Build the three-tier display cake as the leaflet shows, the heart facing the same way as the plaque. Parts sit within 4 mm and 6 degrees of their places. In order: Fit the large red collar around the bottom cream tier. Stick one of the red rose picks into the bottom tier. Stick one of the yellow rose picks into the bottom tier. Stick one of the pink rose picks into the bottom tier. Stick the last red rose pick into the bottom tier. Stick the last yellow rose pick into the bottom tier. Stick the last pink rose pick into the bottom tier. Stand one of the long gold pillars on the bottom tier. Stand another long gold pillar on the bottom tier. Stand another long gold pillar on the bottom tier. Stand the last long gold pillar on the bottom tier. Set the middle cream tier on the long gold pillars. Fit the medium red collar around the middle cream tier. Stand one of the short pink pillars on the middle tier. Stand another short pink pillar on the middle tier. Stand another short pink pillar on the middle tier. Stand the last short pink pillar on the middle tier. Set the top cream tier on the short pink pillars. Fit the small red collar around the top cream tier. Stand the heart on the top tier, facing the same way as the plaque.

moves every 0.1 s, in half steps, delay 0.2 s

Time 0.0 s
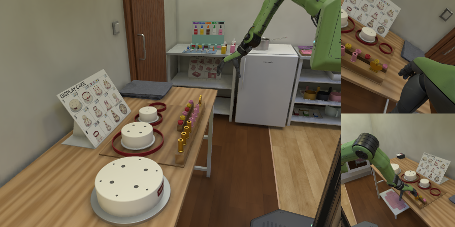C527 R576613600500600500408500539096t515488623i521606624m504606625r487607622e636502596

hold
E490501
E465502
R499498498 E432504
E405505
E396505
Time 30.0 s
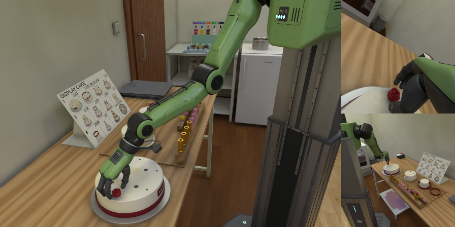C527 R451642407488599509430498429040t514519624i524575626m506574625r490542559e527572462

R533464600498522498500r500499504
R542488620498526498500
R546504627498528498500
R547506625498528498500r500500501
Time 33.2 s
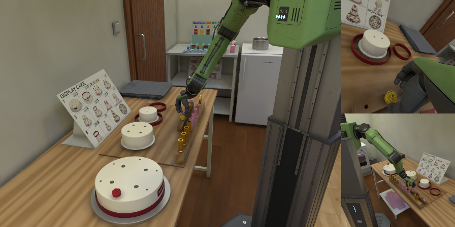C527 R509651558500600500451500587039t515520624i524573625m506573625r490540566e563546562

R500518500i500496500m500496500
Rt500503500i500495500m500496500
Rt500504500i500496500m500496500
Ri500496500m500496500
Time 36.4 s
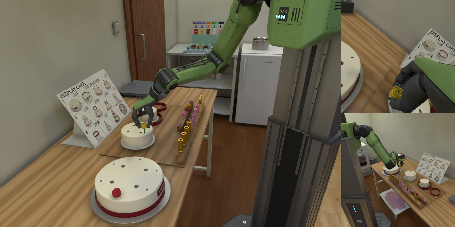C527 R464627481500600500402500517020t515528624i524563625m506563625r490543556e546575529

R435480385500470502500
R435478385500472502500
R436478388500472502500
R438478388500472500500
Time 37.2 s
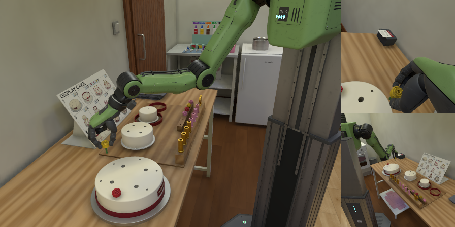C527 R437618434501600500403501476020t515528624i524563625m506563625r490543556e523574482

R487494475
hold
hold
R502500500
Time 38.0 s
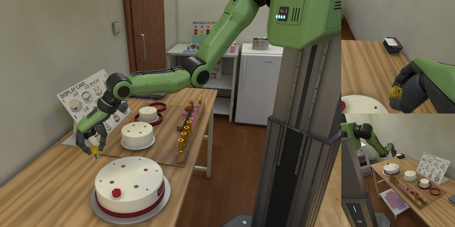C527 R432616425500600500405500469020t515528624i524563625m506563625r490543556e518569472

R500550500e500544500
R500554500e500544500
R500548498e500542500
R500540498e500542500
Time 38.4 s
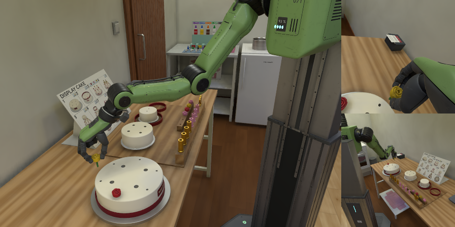C527 R432626425500600500405500469020t515528624i524563625m506563625r490543556e518576472

R500538500e500542500
R500532500e500542502
R500518500e500530502
Rt502514496m499494498
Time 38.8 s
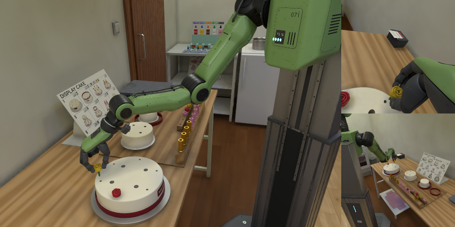C527 R432635425500600500405500469020t515528624i524563625m506563625r490543556e518585472

hold
R502500500
hold
hold
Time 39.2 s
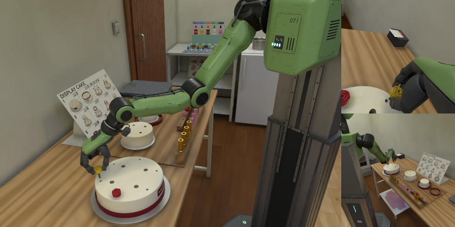C527 R432636425500600500405500469020t516528624i524563625m506563625r490543556e518589472

R500504500498502500500
R502508500496504501500
R504510501496504501500
R504510503495504503500
R502510502495504503500
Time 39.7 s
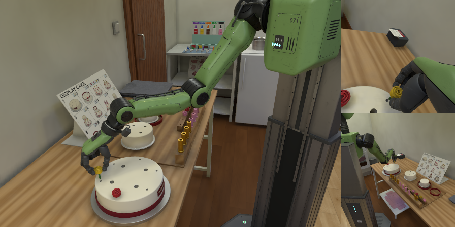C527 R433637425500600498404499471020t516528624i524563625m506563625r490543556e518589473

R502512502496502501500
R500510500498502502500
R500510498
R500510498500500500500
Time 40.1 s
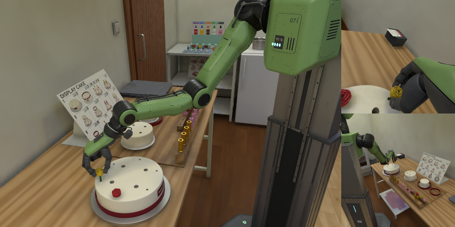C527 R433639425498600495404497473020t516528624i524563625m506563625r490543556e520591474

R500510500
R500510500
R500510500
R500510498
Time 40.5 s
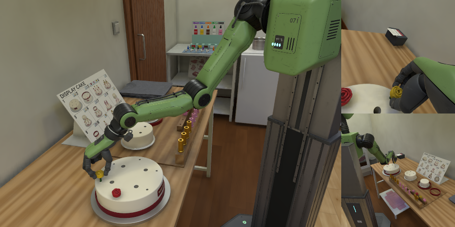C527 R433641425498600495404496473020t516528624i524563625m506563625r490543556e520591474

R500510498t501514496i499491497
R500510500
R502510500500498500500
R502510500
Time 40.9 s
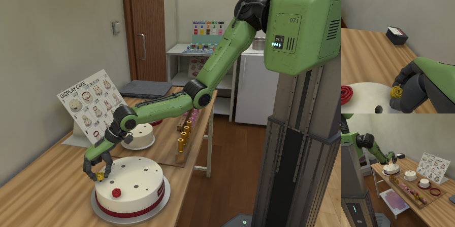C527 R433644425498600494404497473020t516528624i524563625m506563625r490543556e520591474

R500510500
R500508500
hold
hold
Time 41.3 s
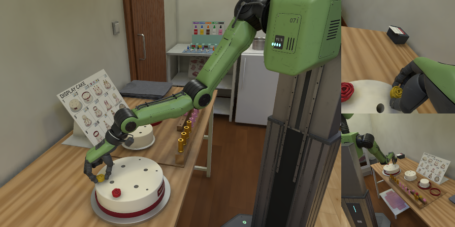C527 R433646425498600495404496473020t515528624i524563625m506563625r490543556e520590473

Rt501513497i498492498m500495499
R500500500t500506499i499497499m500498499
Rt500499500i500501500m500501500
Rt500498500i500502500m500502500
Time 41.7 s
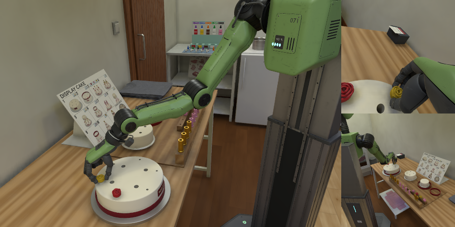C527 R433646425498600494404496473020t515528624i524563625m506563625r490543556e520590473

Rt500497500i500503500m500503500
Rt500496500i500503500m500504500
Rt500490500i500510500m500510500r500499503
Rt500489500r500499505
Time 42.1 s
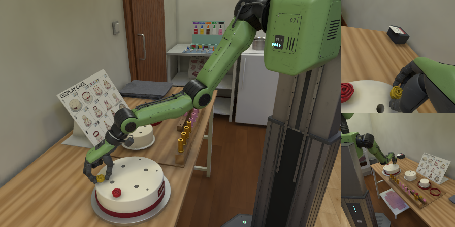C527 R433646425498600494404497473024t515526624i524566625m506565625r490543556e520590473

Rt500490500r500499505
Rt500493500m501502500r500499506
Rr500499505
R500492500r500499504e500492500
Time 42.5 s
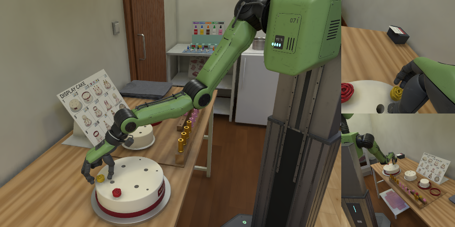C527 R433646425498600494404497473044t515516624i524575625m506575625r490542560e520590473

R500476500t500499500m500501500e500476500
R500458500t500504500e500462502
R500446500t500505500e502458502
R502448502e502460502
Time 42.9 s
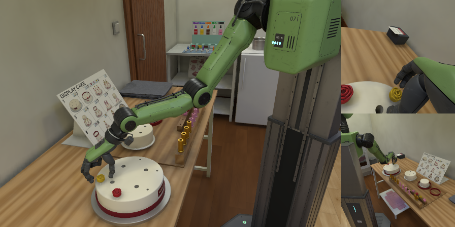C527 R433644425498600495404497473048t515512624i524575625m507575625r490540565e520588473

R500454500t500503500e500458502
R500460500e500458500
R498458500e500458500
R500466500e500458500
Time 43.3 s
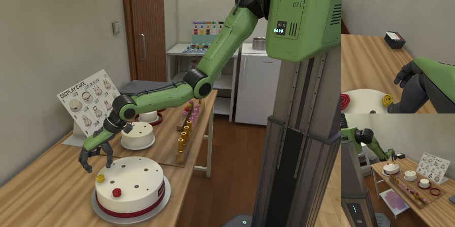C527 R433633425498600495404496473044t515517624i524575625m506576625r490540566e520579474

R500480500e498466498
hold
hold
hold
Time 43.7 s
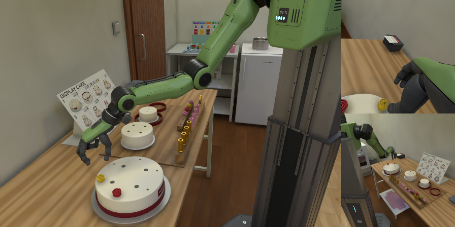C527 R433626425498600495404496473043t515518624i524575625m506576625r490540566e520571473

hold
R513504525500504500500
R526508552500510500500
R540512577500516500500
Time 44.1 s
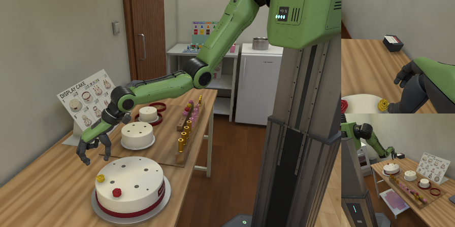C527 R433626425498600494404496473043t515518624i524575625m506576625r490540566e520570473

R545512592500518500500
R553516602500520500500
R557516607500520500500
R560516610502522498500
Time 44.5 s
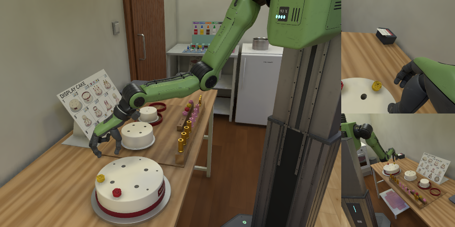C527 R440628440497600495402496482043t515518624i524576625m506576625r490540566e528577487

R560516608502522498500
R560518608502520498500
R560516608502520498500
R560516608502522498500
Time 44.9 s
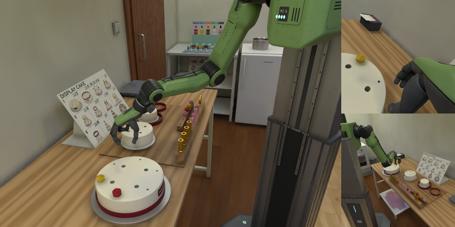C527 R453632463497600496400497498043t515518624i524576625m506576625r490540566e540580509

R558516609500522498500
R556516611500524498500
R556514611503526496500
R554514610503528496500
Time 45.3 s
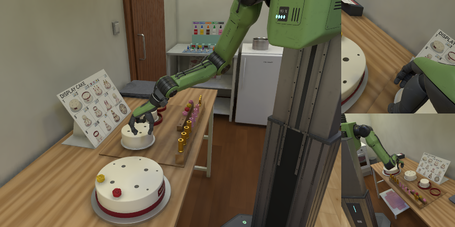C527 R466635486497600497401498513043t515518624i524576625m506576625r490540566e549574531

R553514612501532496500
R553516612501538496500
R554518610503542496500
R556518609503542496500
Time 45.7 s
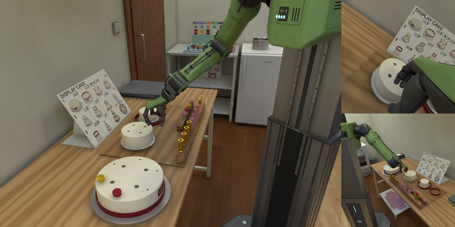C527 R477638511499600498406500534043t515518624i524576625m506576625r490540566e553561549

R560520608502540498500
R565520606502540500500
R566518603502538500500
R567518603502534500500
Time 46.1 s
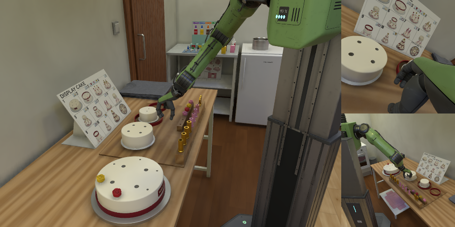C527 R490642534501600499420501560043t515518624i524576625m506576625r490540566e555550559

R566516599502530500500
R560514589502524500500
R551512575502520500500
R537510558500514500500
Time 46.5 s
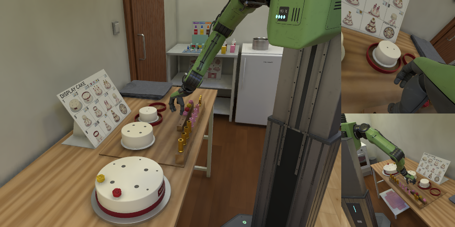C527 R504646556500600500438500578043t515518624i524576625m506576625r490540566e559542564

R528506542500510500500
R514502521
R505500507
hold
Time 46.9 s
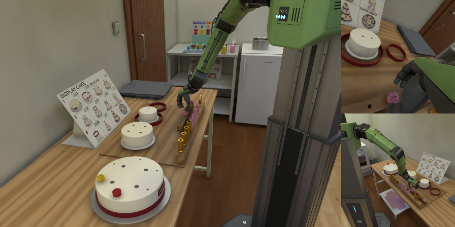C527 R512648570500600500447500585043t515518624i524576625m506576625r490540566e561538567

hold
R500520498500504500500t500503500i500496500m500496500
R500538498500510500500t500504500i500495500m500495500
R500542498502510500500i500495500m500495500
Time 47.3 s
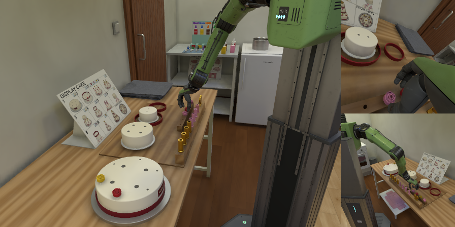C527 R513648571500600500448500585043t515518624i524575625m506576625r490540566e561538567

R500532498502508500500t500504500i500495500m500495500
R500518498500506500500i500495500m500495500
Rt500503500i500495500m500495500
R500500500t500503500i500495500m500495500
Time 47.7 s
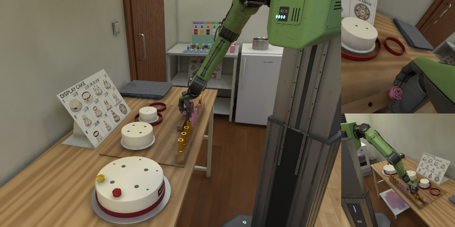C527 R513656570500600500454500589032t515522624i524569625m506569625r490540566e565547562

Rt500504500i500495500m500495500
Rt500504500i500494500m500495500
Rt499504500i499500500m500499500
Rt500505499i499497499m500498499
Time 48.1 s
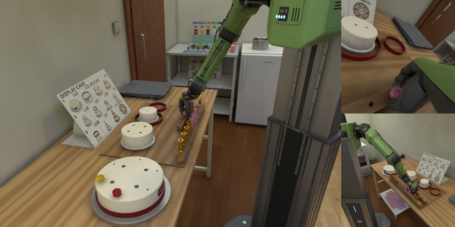C527 R513657570500600500454500589023t516526624i524564626m506564626r490540566e565548561

Rt501511498i499494498m500495498r500500497
Rt502515496i499491497m499492497
R500500500r500500497
Rt501516495i498490497m500491496r500500497
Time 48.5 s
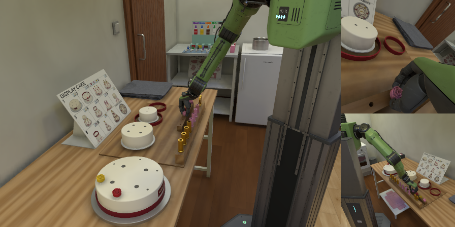C527 R513657570500600500454500589021t515527624i524563626m506563625r490540564e565548561

Rm500491497
Rr500500497
R500494500500498500500
R500468500500492500500t501516496r500501497
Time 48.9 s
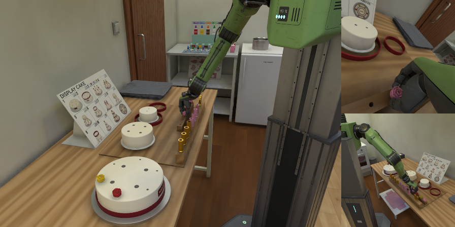C527 R513657570500600500454500589020t515527624i524562625m506562625r490540561e565548561

R497440493500486500500
R485430462500478500500
R471434427500474498500m500492497r500501498
R463452399500474498500
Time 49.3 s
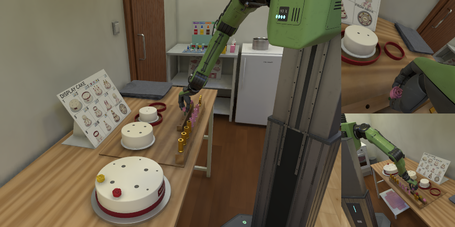C527 R512648569500600500448500585020t515527624i524562625m506562625r490541557e563541565

R460468382498472498500
R455480375496468497500
R453482377497462495500
R450480378497452495500
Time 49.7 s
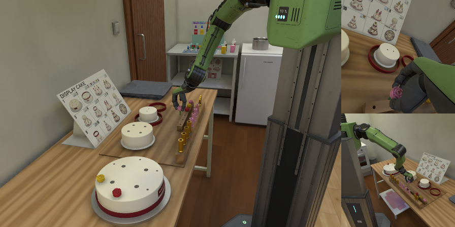C527 R504639547502600500431501573020t515527624i524562625m506562625r490542556e556536567

R453478377496442497500
R462480372496436499500
R472482370498434502500
R483484368497436504500
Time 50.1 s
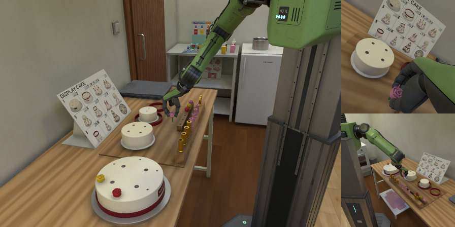C527 R494635521505600499410505543020t515527624i524562625m506562626r490542556e556546561

R490490366499440506500
R492496366499450506500
R487498367499460506500
R481496368499466504500
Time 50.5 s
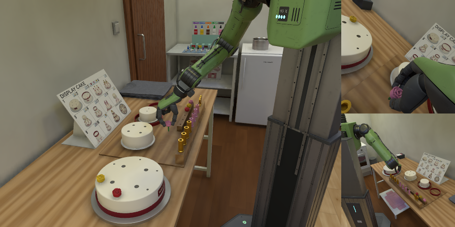C527 R490632492502600500400502499020t515527624i524562625m506562626r490542556e560562550

R477494367500470502500
R473492368500472500500
R470490370500472500500
R471488368500470500500
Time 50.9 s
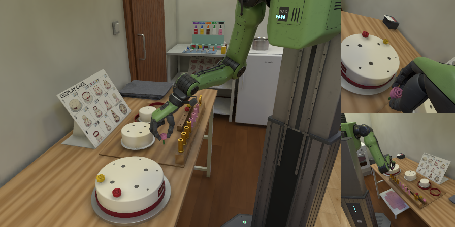C527 R486631464500600500403500475020t515527624i524562625m506562625r490542556e564579525

R470488370500470500500
R470490370500470500500
R472494374500470500500
R479510390500474502500
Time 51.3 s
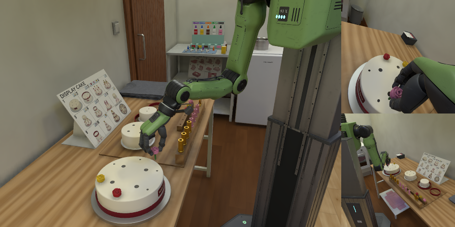C527 R479628436500600500411500455020t515527624i524562625m506562625r490542556e558586497

R485526409498480502500
R494540446498488500500
R499542475500494500500
R501528494
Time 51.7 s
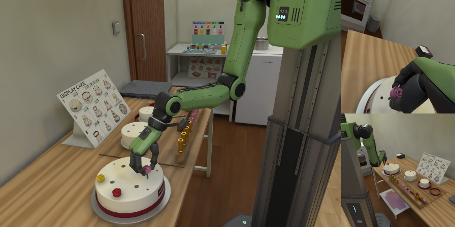C527 R474632415500600500420500440020t515527624i524562625m506562625r490542556e551585477

hold
hold
hold
R500502500i499492498r500501500
R500506500500500502500
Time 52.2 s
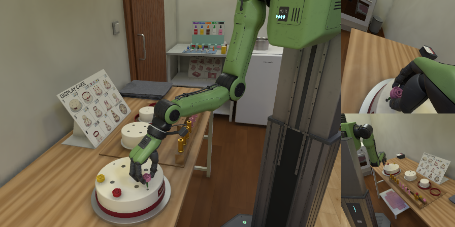C527 R474637413500600500421500439020t515527624i524562625m506562625r490542556e550584474

R500508502
R502510502500500502500
R502510500499498504500
R502512500
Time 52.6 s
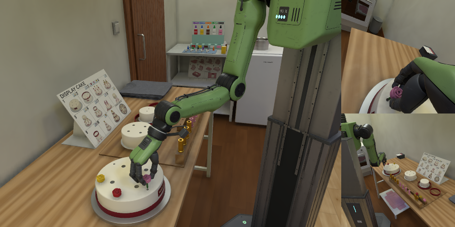C527 R474638413499600500421499439020t515527624i524562626m506562626r490543556e550584474

R502512500
R500510500
R500510500
R500510500
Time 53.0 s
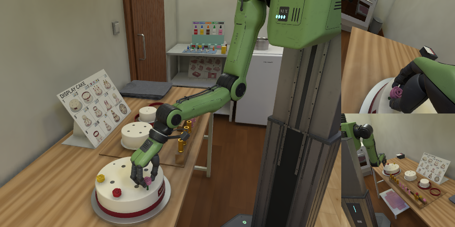C527 R475640413498600500422498438020t515527624i524562626m506562626r490543556e551584475

R500510500
R500510500
R500510500
R500510500
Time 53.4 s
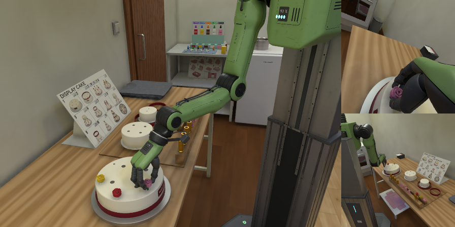C527 R475643413498600499422498438020t515527624i524562626m506562626r490543556e551584475

R500512500
R500512500
R500510500
hold
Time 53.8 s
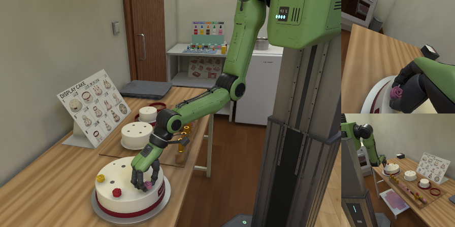C527 R475645413498600500422498438020t515527624i524562626m506562626r490543556e550584474

hold
R500500500
hold
Rt501513497i499494498m500494497
Rt500504499i500498499m500498499
R500498500t500499500i500501500m500501500
Rt500498500i500502500m500502500
